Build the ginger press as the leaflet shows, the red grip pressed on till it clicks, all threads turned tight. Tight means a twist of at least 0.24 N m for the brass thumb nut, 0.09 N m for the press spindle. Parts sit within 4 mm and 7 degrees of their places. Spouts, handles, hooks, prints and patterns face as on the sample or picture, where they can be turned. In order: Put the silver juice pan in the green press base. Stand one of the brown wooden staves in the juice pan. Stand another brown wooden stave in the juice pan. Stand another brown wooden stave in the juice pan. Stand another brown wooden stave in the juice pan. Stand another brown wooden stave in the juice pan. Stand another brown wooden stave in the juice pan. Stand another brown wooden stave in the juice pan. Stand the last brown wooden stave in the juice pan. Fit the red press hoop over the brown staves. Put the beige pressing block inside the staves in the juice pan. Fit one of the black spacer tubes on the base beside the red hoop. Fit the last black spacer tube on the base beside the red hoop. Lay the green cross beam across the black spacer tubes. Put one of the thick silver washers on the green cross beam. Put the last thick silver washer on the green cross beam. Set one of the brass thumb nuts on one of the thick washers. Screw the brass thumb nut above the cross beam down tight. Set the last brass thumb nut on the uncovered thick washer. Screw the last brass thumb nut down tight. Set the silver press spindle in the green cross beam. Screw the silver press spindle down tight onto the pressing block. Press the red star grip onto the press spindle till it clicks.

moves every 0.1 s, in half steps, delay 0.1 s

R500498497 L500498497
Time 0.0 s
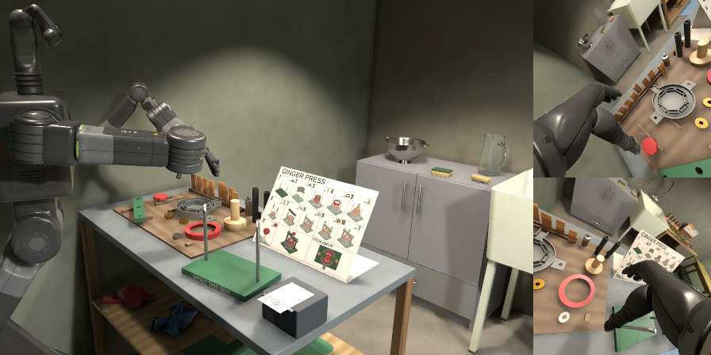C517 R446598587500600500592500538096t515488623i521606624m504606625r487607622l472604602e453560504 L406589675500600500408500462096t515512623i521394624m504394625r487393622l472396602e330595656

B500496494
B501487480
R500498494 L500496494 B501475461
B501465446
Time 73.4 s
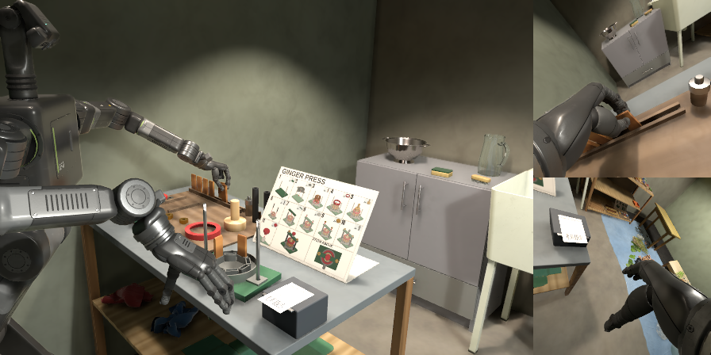C517 R471613426500600500600500496096t515488623i521606624m504606625r487607622l472604602e386552377 L459637678524597504430520432003t515464624i524445625m507445625r490460561l479461555e361558649

L505416477499506499500
L509418450499514499500r500499497l500500498
L515434415497522500500
L523448386497530500500
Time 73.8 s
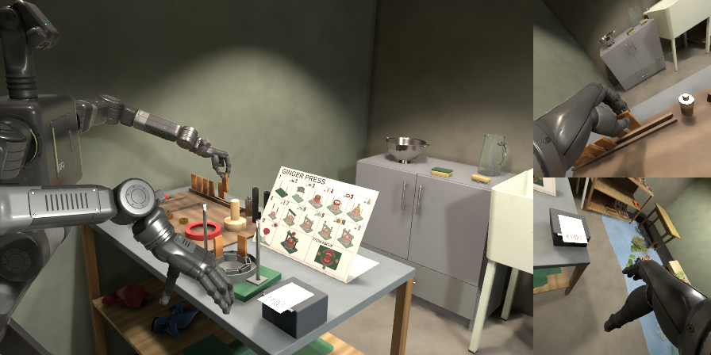C517 R471613426500600500600500496096t515488623i521606624m504606625r487607622l472604602e386552377 L460622672525597502426521436003t515464624i524445625m506446625r490460558l479461553e356554650

L527458371497534500500r499499499l500499499
L528464364496536502500
L528464364494536500500
L528464364494536500500r500499499l500499499e530494501
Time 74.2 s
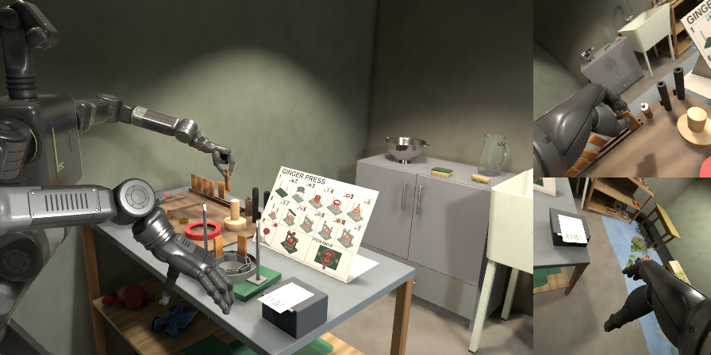C517 R471613425500600500600500496096t515488623i521606624m504606625r487607622l472604602e386552377 L466613643524597493412519457003t515464624i524445625m506446625r490459557l479460552e357554650

L527462365496536499500
L530462365496538499500
L528468366494536500500
L528470366496536502500
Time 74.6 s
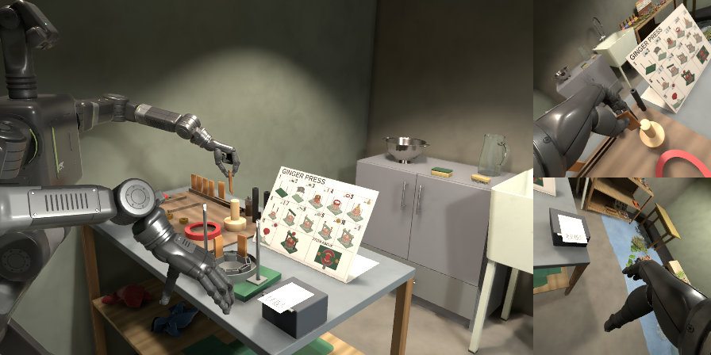C517 R471613425500600500600500496096t515488623i521606624m504606625r487607622l472604602e386551377 L471606619522596486404519477003t515464624i524445625m506446625r490458556l478459551e362553649

L529476362497536500500
L529486362497538500500e580498480
L529494362496538502500e587498473
L529500362496536502500e591500465
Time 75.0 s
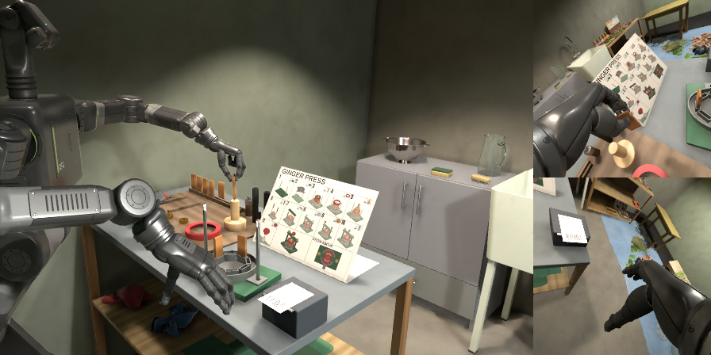C517 R471613425500600500600500496096t515488623i521606624m504606625r487607622l472604602e386552377 L476603591517596478402518502003t515464624i524445625m506446625r490458556l478459551e376553646

L528502361496536502500e592506458
L528504361496536502500e596504448
L529502362496536502500
L529504359496538502500
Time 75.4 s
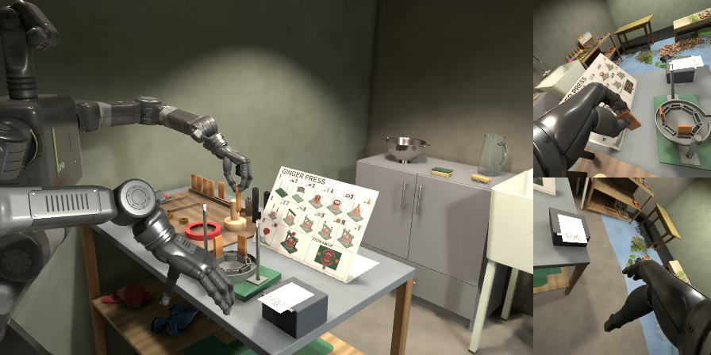C517 R471613425500600500600500496096t515488623i521606624m504606625r487607622l472604602e386552377 L482603563509596473405517526003t515464624i524445625m506446625r490458556l478459551e395554638

L527504362496538502500
L525508366496536502500e584508418
L523522386496530502500
L518548415497522500500
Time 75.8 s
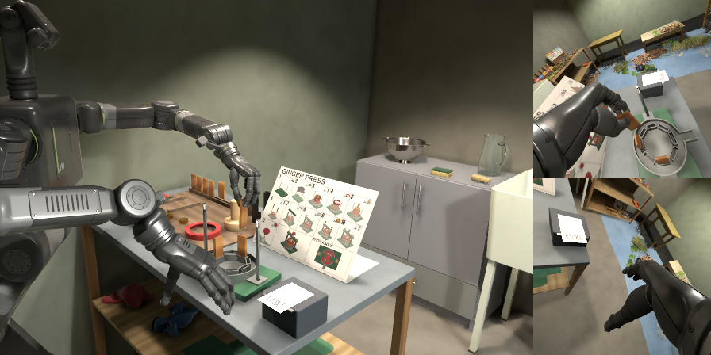C517 R471613425500600500600500496096t515488623i521606624m504606625r487607622l472604602e386552377 L488605535500595469414516549003t515464624i524445625m506446625r490458556l478459551e414555623

L510578449497514500500
L502596480
L499586499
L496560504e500524492
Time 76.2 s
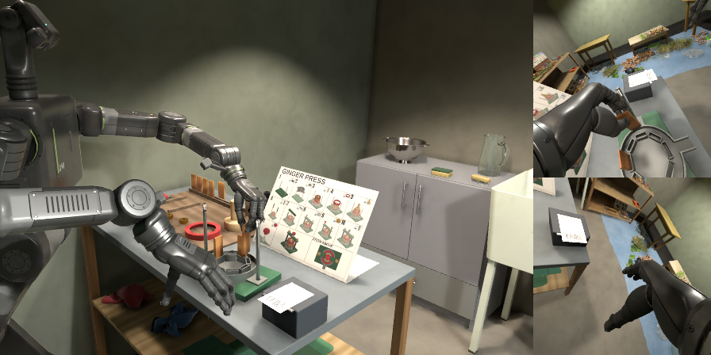C517 R471613425500600500600500496096t515488623i521606624m504606625r487607622l472604602e386552377 L490621525497595468419516556003t515464624i524445625m506446625r490458556l478459551e421564613

L499530501e501510493
L499510501
hold
hold
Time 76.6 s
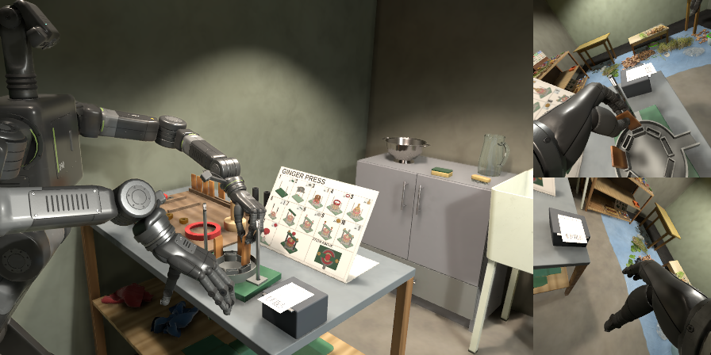C517 R471613425500600500600500496096t515488623i521606624m504606625r487607622l472604602e386551377 L490627525497595468419516556003t515464624i524445625m506446625r490458556l478459551e421568612

hold
hold
hold
L496496504
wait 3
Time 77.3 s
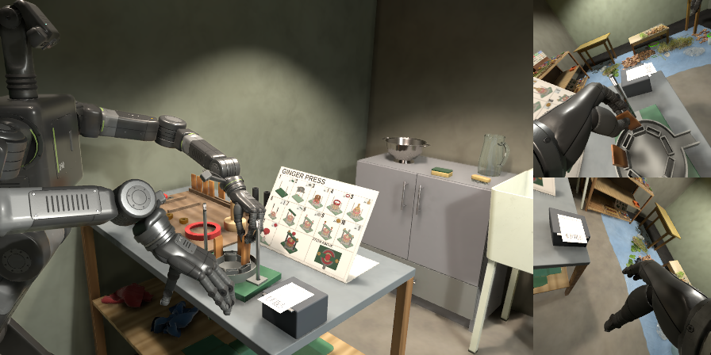C517 R471613425500600500600500496096t515488623i521606624m504606625r487607622l472604602e386552377 L489627526497595468419516556003t515464624i524445625m506446625r490458556l478459551e420568612

L500502500502504507500
L503506497505508513500
L503506497503508511500
L500506500503504506500
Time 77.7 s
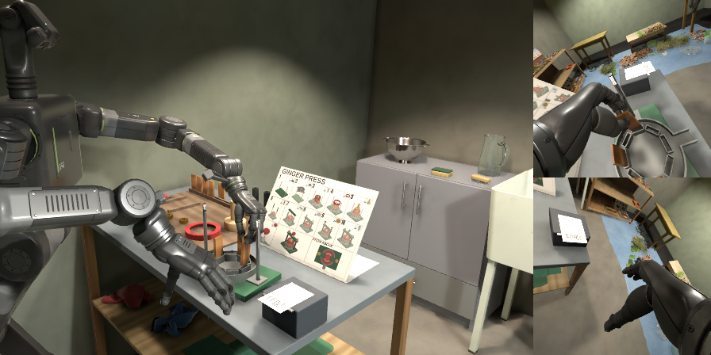C517 R471613425500600500600500496096t515488623i521606624m504606625r487607622l472604602e386552377 L490628526492595469419512558003t515464624i524445625m506446625r490458556l478459551e421568610

L497504503
L497504503
hold
L500500503
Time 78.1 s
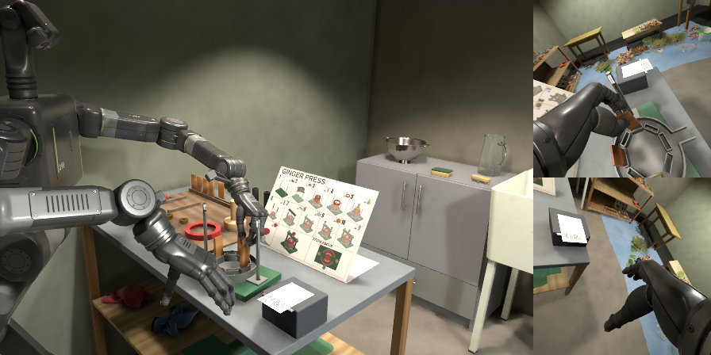C517 R471613425500600500600500496096t515488623i521606624m504606625r487607622l472604602e386552377 L490629526489595471420509559003t515464624i524445625m506446625r490458556l478459551e422569609

L502498504
hold
L496500502501500496500
L493502499504500493500
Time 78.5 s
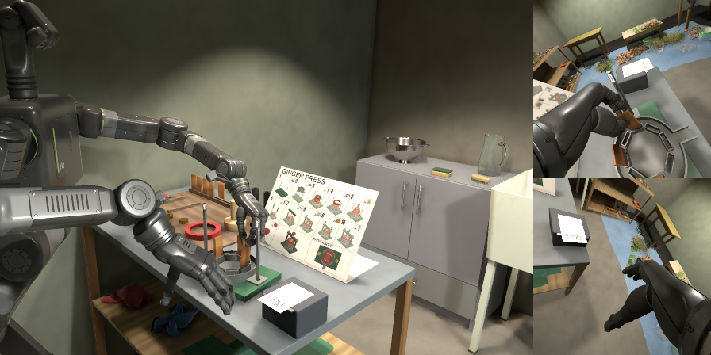C517 R471613425500600500600500496096t515488623i521606624m504606625r487607622l472604602e386552377 L490629526489595471420509560003t515464624i524445625m506446625r490458556l478459551e422569609

L489506497508500489500
L489508495510500487500
L487510493510500487500
L490512493508500489500e504492496
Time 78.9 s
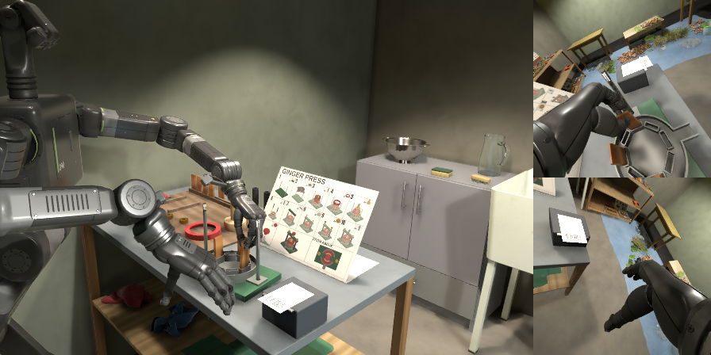C517 R471613425500600500600500496096t515488623i521606624m504606625r487607622l472604602e386552377 L489631525496597475421512560003t515464624i524445625m506446625r490458556l478459551e422568609

L493514496
L496514499
hold
hold
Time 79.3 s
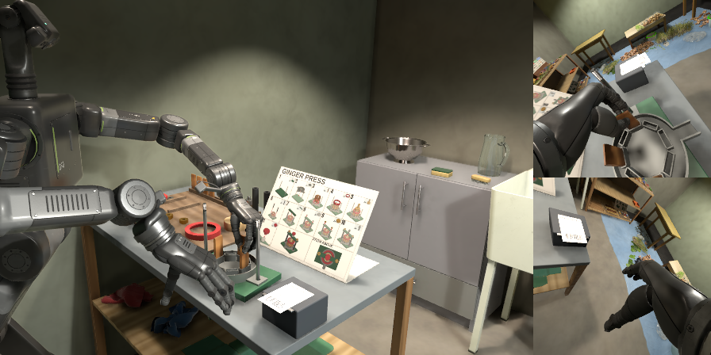C517 R471613425500600500600500496096t515488623i521606624m504606625r487607622l472604602e386551377 L488634524500598479421513560003t515464624i524445625m506446625r490458556l478459551e423567609

hold
Lt501485495i498508497m500507497r500499500
Lt500495499i499503499m500502499
Lt500501500i500499500m500499500r500501500
L497494503t500501500i500499500m500499500r500501500
L497486503t500501500i500498500m500498500
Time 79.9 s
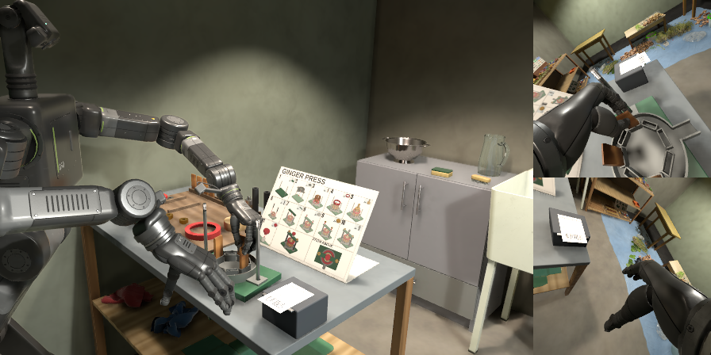C517 R471613425500600500600500496096t515488623i521606624m504606625r487607622l472604602e386551377 L488634524500598479421513560005t515465624i523445625m506445625r490457556l478459551e423568609

L499470501t500502500i500498500m500498500
L497444503i500497500m500497500
L496420510500498500500
L489420534503492500500i500497500m500497500r500500503l500500503
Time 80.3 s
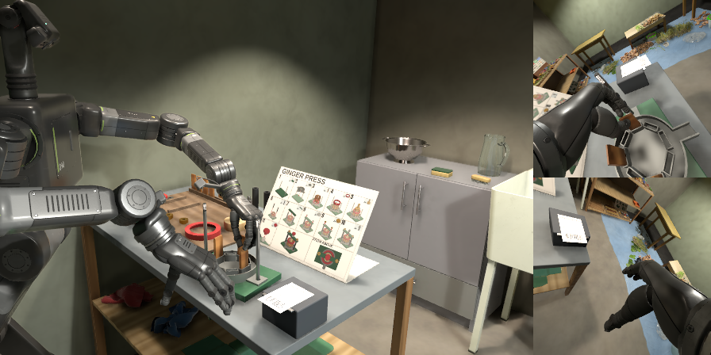C517 R471613425500600500600500496096t515488623i521606624m504606625r487607622l472604602e386551377 L488629524500598479421513560010t515467624i523442625m506442625r490458556l478459551e422565610

L482434563503486500500r500501504l500501503e470454554
L472460598503478503500m500498500r500501508l501502506
L467480621503472503500l500501504
L463490634504468501500i500499500l500500503
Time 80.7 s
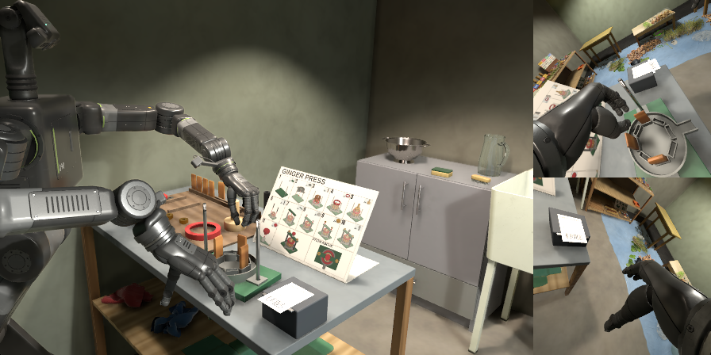C517 R471613425499600500600501496096t515488623i521606624m504606625r487607622l472604602e386552377 L485616535502598481416512553013t515468624i523439625m506439625r490459561l478460554e417557620

L462492635504468501500r500500502l500500502e418486574
L463492634506470503500r500500502
L463492634506470503500
L463494634506470503500l501500501
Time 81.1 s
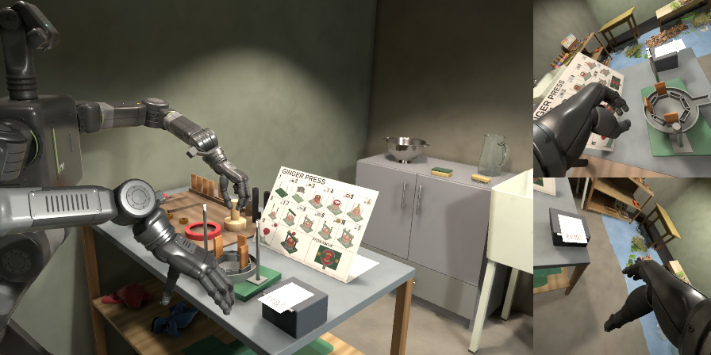C517 R471613425500600500600500496096t515488623i521606624m504606625r487607622l472604602e386552377 L478614562505599484406510534014t515468624i523439625m506439625r490459565l478461558e400555635

L465494635503468503500
L466494634503468503500e412486537
L465494635506468503500l500500501
L465496632506470503500
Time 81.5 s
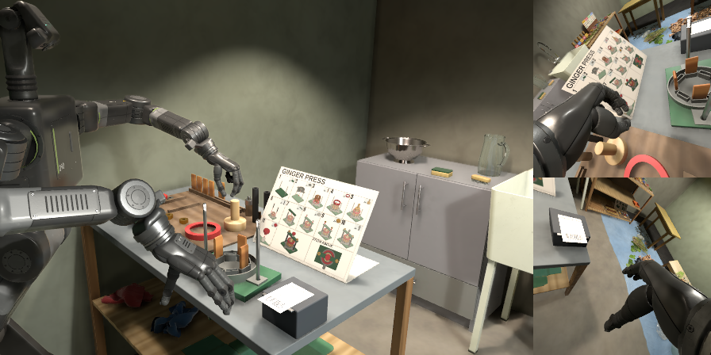C517 R471613425500600500600500496096t515488623i521606624m504606625r487607622l472604602e386552377 L471613589507599488401508513014t515468624i523438625m506439625r490459566l479461559e381553645

L465504632504470504500
L466512634503468503500
L468520632503468503500
L468526632504468504500
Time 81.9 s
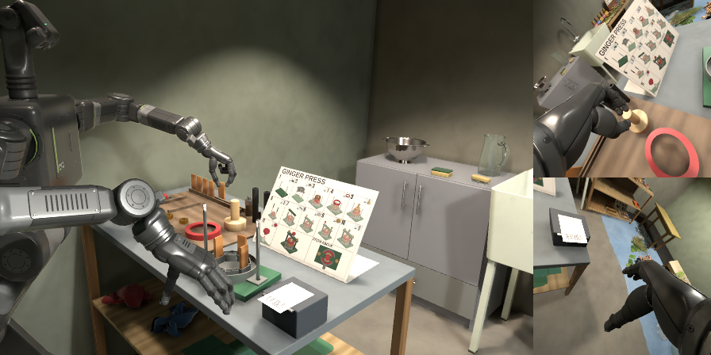C517 R471613425500600500600500496096t515488623i521606624m504606625r487607622l472604602e386552377 L464614615507599492401506492014t515468624i523438625m506439625r490459566l479461560e365552649

L468526632503468506500
L467528629503470506500
L466528634503468506500
L468528632504468504500
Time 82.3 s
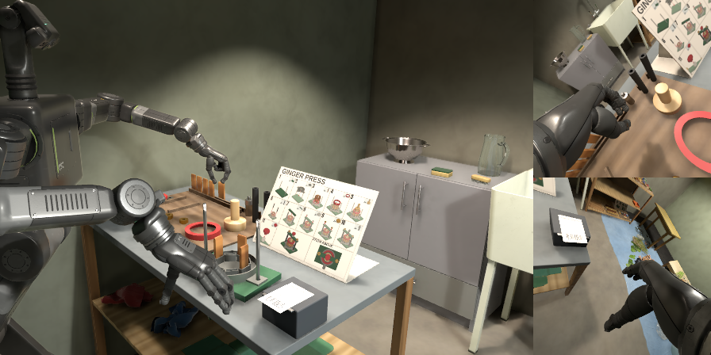C517 R471613426500600500600500496096t515488623i521606624m504606625r487607622l472604602e386552377 L457619642505600495405503470014t515468624i523438625m506439625r490459566l479461560e356553650

L469528631503470503500
L468528632503470503500
L466528631502470504500
L469526625503470506500
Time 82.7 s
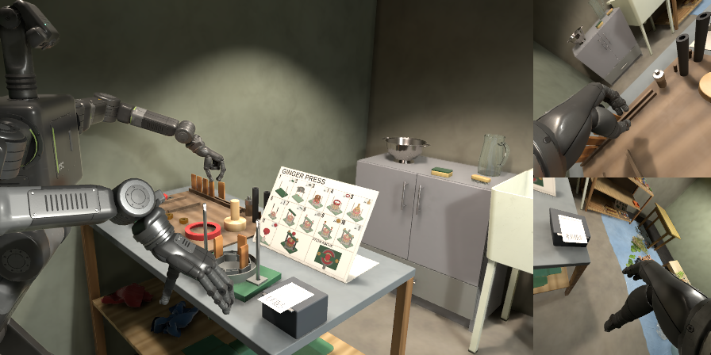C517 R471613426500600500600500496096t515488623i521606624m504606625r487607622l472604602e386552377 L449626672503600498414501449014t515468624i523438625m506439625r490459566l479461560e353553650

L471524617504472504500e526502502
L479518591503478503500
L486510561504484501500
L492506528
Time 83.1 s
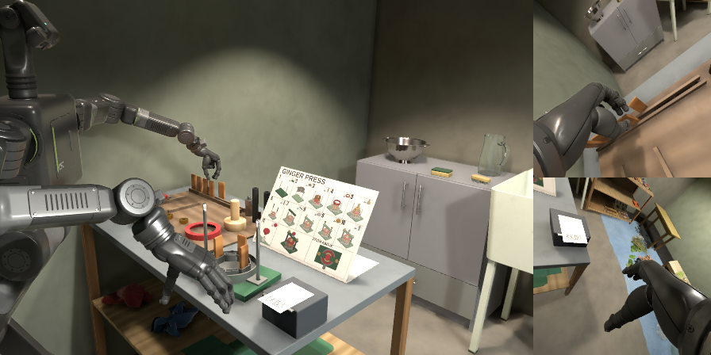C517 R471613426500600500600500496096t515488623i521606624m504606625r487607622l472604602e386551377 L444630692501600499424500435014t515468624i523438625m506439625r490459566l479461560e357553650

hold
L501496499500500500500
hold
L501498499
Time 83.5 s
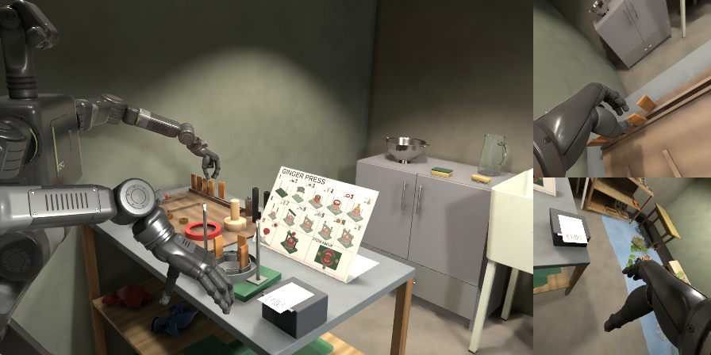C517 R471613426500600500600500496096t515488623i521606624m504606625r487607622l472604602e386551377 L443631696500600500426500433014t515468624i523438625m506439625r490459566l479461560e358554649

hold
Lt500504500i500496500m500496500
L501496499
L501502499
L503512497
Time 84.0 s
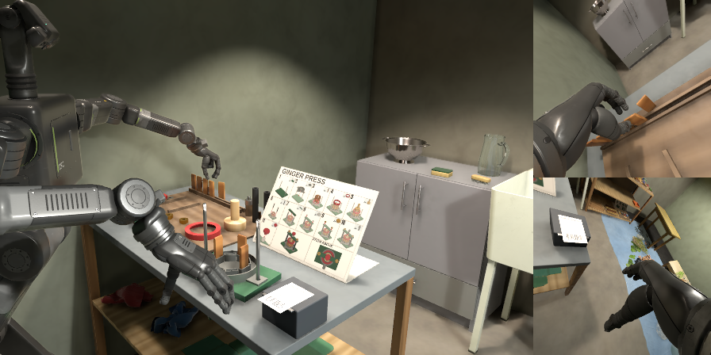C517 R471613426500600500600500496096t515488623i521606624m504606625r487607622l472604602e386551377 L443631696500600500426500433021t515471624i523435625m506435625r490459566l479461560e358554649

L501526499
L501532499
L501530499
L501522499
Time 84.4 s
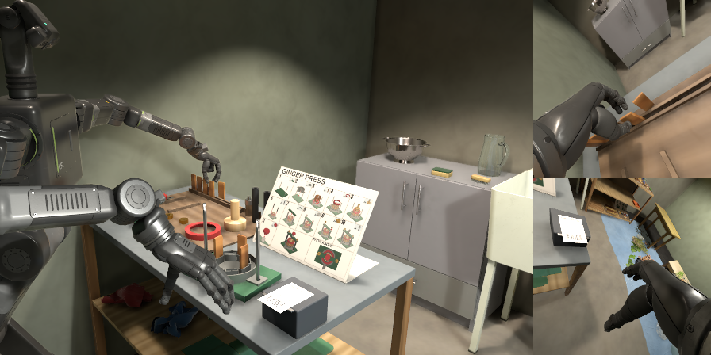C517 R471613426500600500600500496096t515488623i521606624m504606625r487607622l472604602e386551377 L443636696500600500426500433022t515472624i523435625m506435625r490459566l479461560e360555649

L500510500
L500504500
hold
hold
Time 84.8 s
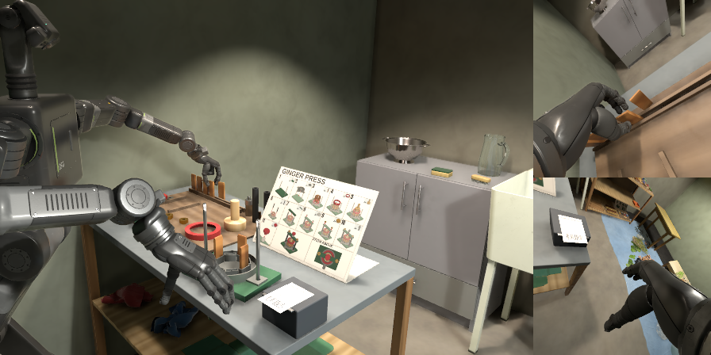C517 R471613426500600500600500496096t515488623i521606624m504606625r487607622l472604602e386551377 L443639696500600500426500433022t515472624i523435625m506435625r490459566l479461560e361556649

hold
hold
hold
L503498494
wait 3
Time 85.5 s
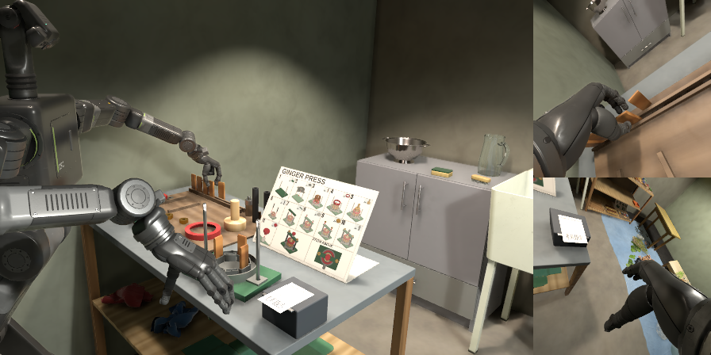C517 R471613426500600500600500496096t515488623i521606624m504606625r487607622l472604602e386551377 L443639695500600500426500433022t515472624i523435625m506435625r490459566l479461560e361556649

Lt500496500i500504500m500504500
Lt500495500i500505500m500505500
Li500505500
Lt500496500i500505500m500505500
Lt500496500i500505500m500505500
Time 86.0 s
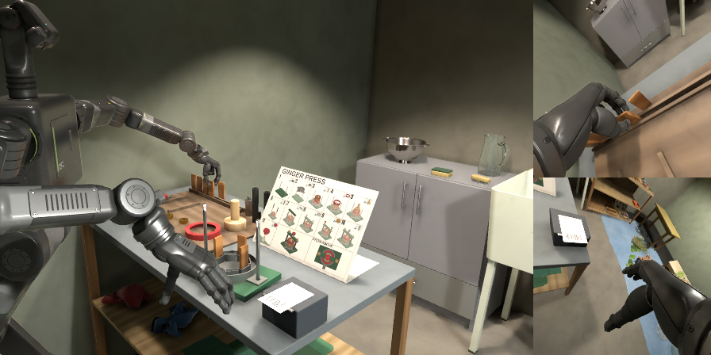C517 R471613426500600500600500496096t515488623i521606624m504606625r487607622l472604602e386551377 L443639695500600500426500433012t515467624i523440625m506440625r490459566l479461560e361556649

Lt500496500i500505500m500505500
Lt500496500i500505500m500505500
Lt501500500i500503500m500501500
Lt501492497i499503498m500503498r500500499l500500499
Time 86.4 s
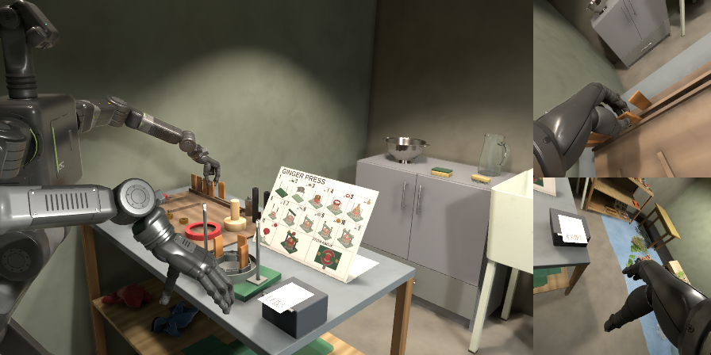C517 R471613426500600500600500496096t515488623i521606624m504606625r487607622l472604602e386551377 L443639695500600500426500433006t515465625i524444626m506444626r490459566l479461560e361556649

Lt502484494i498506497m500506496r500500497l500500497
Lt502477491i498509496m500509495l501500497
Lt502480492r500500497
L501494499i498510496m499510495r500500497l501499498
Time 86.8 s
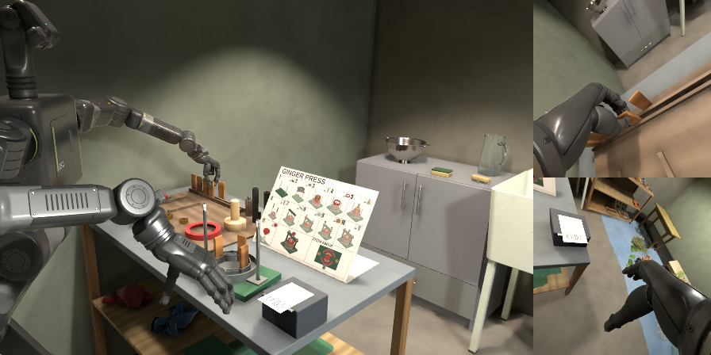C517 R471613426500600500600500496096t515488623i521606624m504606625r487607622l472604602e386551377 L443639695500600500426500433004t515463624i523444625m507444625r490459564l479461557e361556649

L501484499l500500498
L501464499r500500497l500500498
L501438496r500500497l500500498
L502422483500506500500
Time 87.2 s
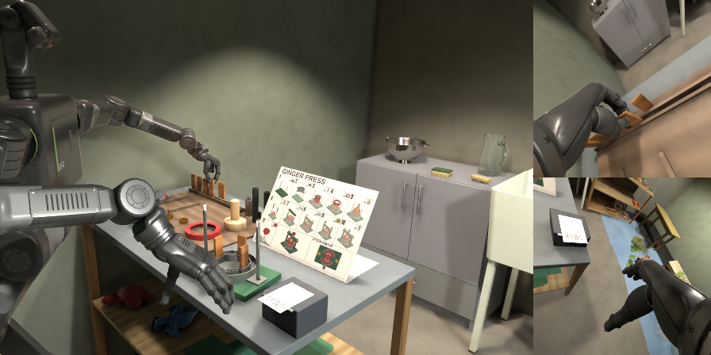C517 R471613426500600500600500496096t515488623i521606624m504606625r487607622l472604602e386551377 L444635695500600500426500433003t515463624i523444625m506445625r490460561l479460555e360555649

L507426455501518501500r500499497l500499498
L514444422503532500500
L523470389503544500500
L527488371503554500500r499499498l500499498
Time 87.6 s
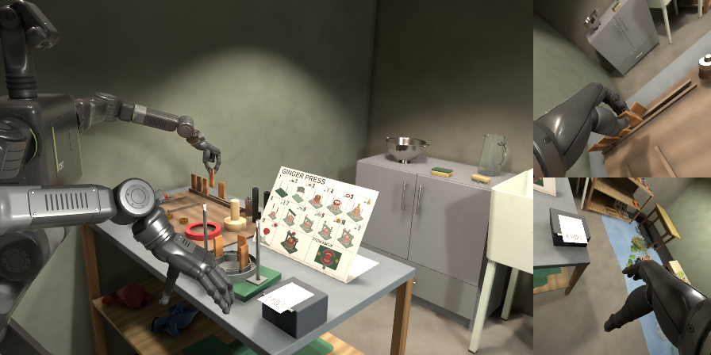C517 R471613426500600500600500496096t515488623i521606624m504606625r487607622l472604602e386551377 L446622685500600501417501444003t515463624i523444625m506445625r490459558l479459552e353552650

L528496361503558500500
L528496361503558500500
L527496359503558500500
L528496358503558500500
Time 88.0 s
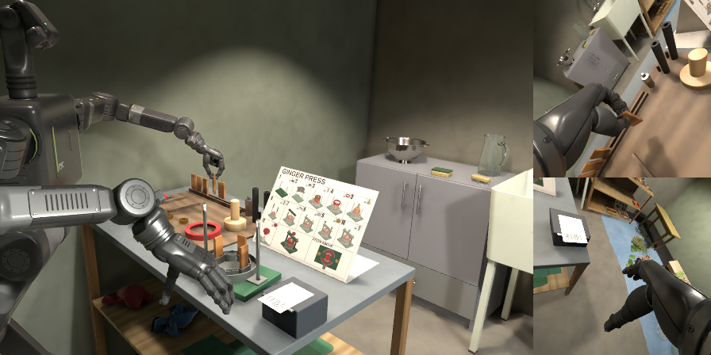C517 R471613426500600500600500496096t515488623i521606624m504606625r487607622l472604602e386551377 L452621654501600504401502486003t515463624i523444625m506445625r490458556l478458551e352552650

L528496361503556500500e534500502
L528496361503556500500e547498500
L528494361503558500500
L527496362501558499500
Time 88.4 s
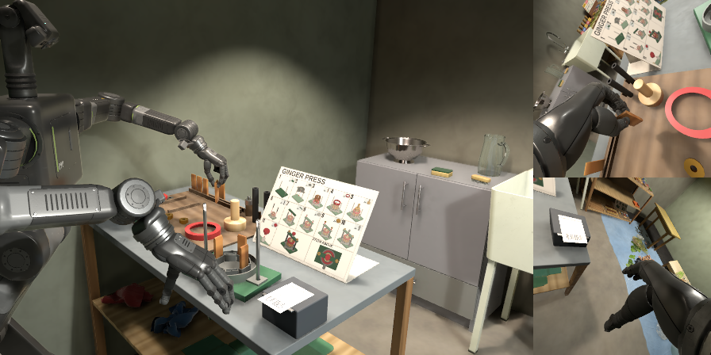C517 R471613426500600500600500496096t515488623i521606624m504606625r487607622l472604602e386551377 L457620630503600506402502520003t515463624i523444625m506445625r490458556l478458551e357552650

L527496362501558499500
L527496362500556497500
L528494361500556497500e586504480
L527496362500556497500e593502472
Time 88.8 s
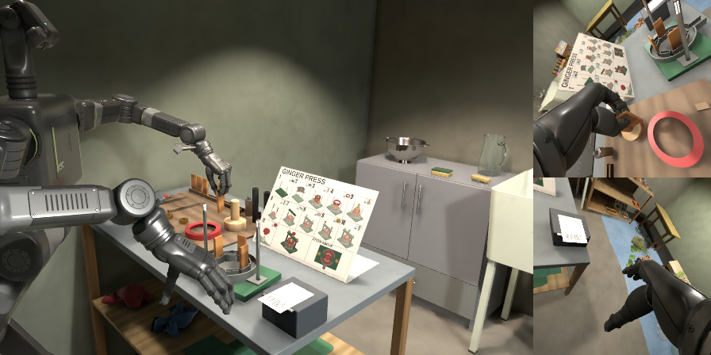C517 R471613425500600500600500496096t515488623i521606624m504606625r487607622l472604602e386551377 L462619602507600505417503556003t515463624i523444625m506445625r490458556l478458551e370553648

L528496364501558496500e597504465
L527496365501558496500e594510460
L527494362501558496500e598514450
L524496365501556496500e599512440
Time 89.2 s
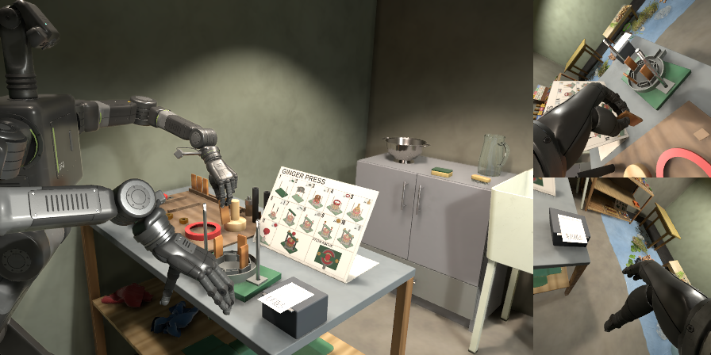C517 R471613425500600500600500496096t515488623i521606624m504606625r487607622l472604602e386552377 L468619575511599503446503584003t515463624i523444625m506445625r490458556l478458551e389554641

L525500366501556496500t501481493i499510496r500499500e597516430
L521506382500550497500e585522429
L516524411500538497500e566526436
L510538443500524497500
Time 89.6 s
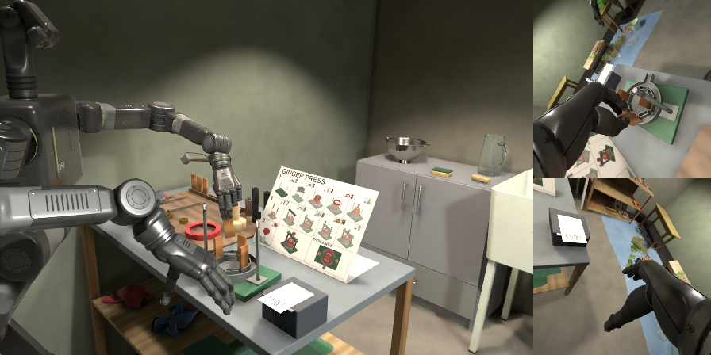C517 R471613425500600500600500496096t515488623i521606624m504606625r487607622l472604602e386551377 L473620549513599500480503598003t515463624i524445625m506445625r490457556l478458551e409557628

L504538476
L498526496
hold
hold
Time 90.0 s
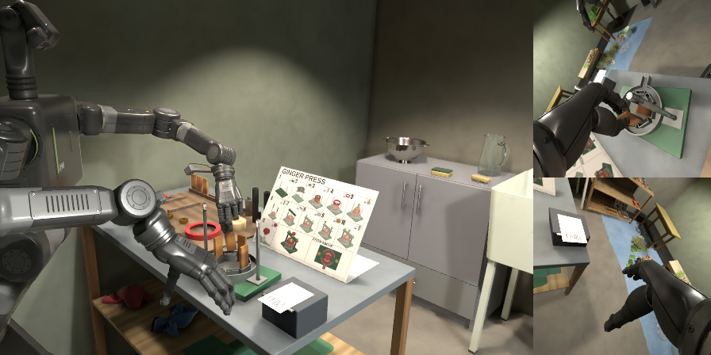C517 R471613425500600500600500496096t515488623i521606624m504606625r487607622l472604602e386552377 L474627544514599499487503599003t515463624i524445625m506445625r490457556l478458551e414562622

hold
hold
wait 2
L499498504
L497498506
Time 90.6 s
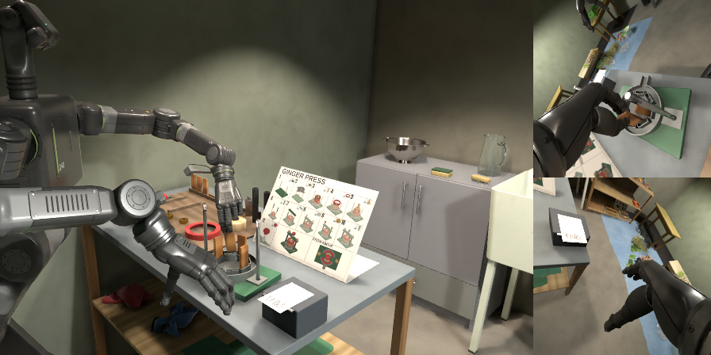C517 R471613425500600500600500496096t515488623i521606624m504606625r487607622l472604602e386552377 L474627544514599499487503599003t515463624i524445625m506445625r490457556l478458551e414562622

hold
hold
hold
L494502503497500500500
L493506504496500502500
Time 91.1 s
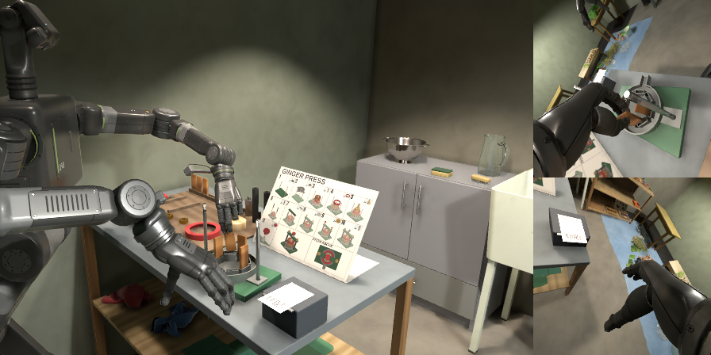C517 R471613425500600500600500496096t515488623i521606624m504606625r487607622l472604602e386552377 L474627544514599499487503599003t515463624i524445625m506445625r490457556l478458551e414562622

L493508504496500502500
L496508504
L497506503
L499504501
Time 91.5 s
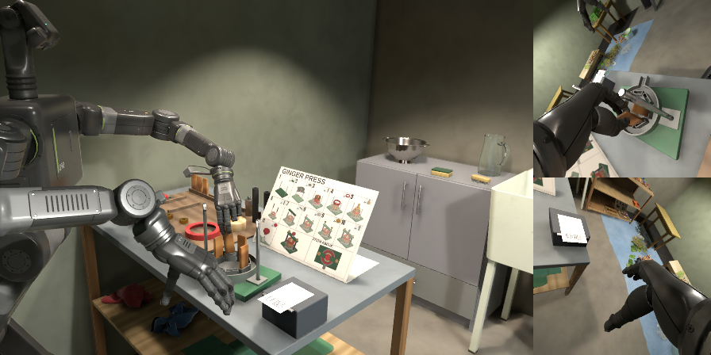C517 R471613425500600500600500496096t515488623i521606624m504606625r487607622l472604602e386552377 L473628544514599496487505599003t515463624i524445625m506445625r490457556l478458551e413564623

hold
L496500502
L494500503
hold
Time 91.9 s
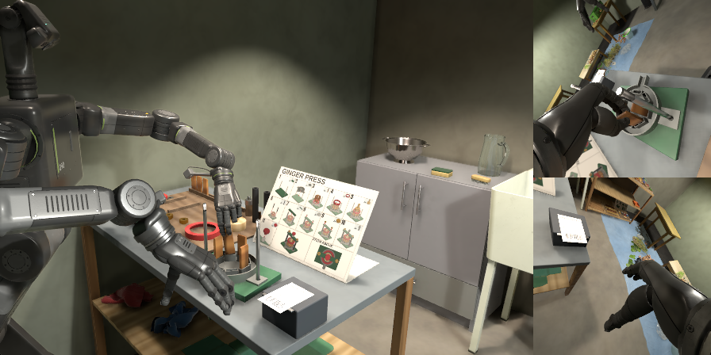C517 R471613425500600500600500496096t515488623i521606624m504606625r487607622l472604602e386552377 L473629544514599496487505599003t515463624i524445625m506445625r490457556l478458551e413564623

L499500501500500503500
L503502500500500508500
L508506500502500513500
L513508498502500516500
